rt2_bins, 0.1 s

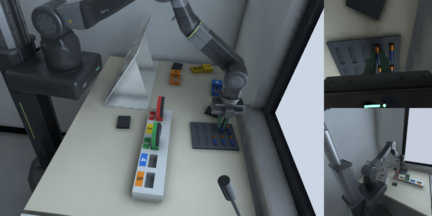R 727 -86 31, 0 0 -100, 99 16 0, 9. Base. Camera 593 -806 675, -11 76 -64, 98 19 5

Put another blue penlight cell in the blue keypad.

0 128 131 133 128 128 114 255 128 128 128
